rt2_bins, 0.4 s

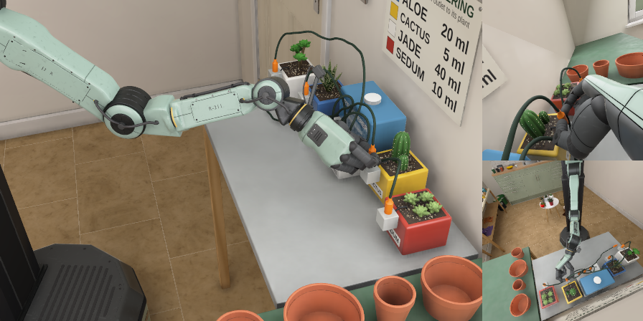R 948 -116 113, 78 22 -58, 27 -96 0, 2, tips 22 41 129, 25 70 131, 8 54 76, -14 51 68. Camera 792 -1160 907, -10 79 -61, 99 9 -5

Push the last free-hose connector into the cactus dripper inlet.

0 128 128 121 128 128 128 255 128 128 128 128 128 128 128 128 128 128 128 128
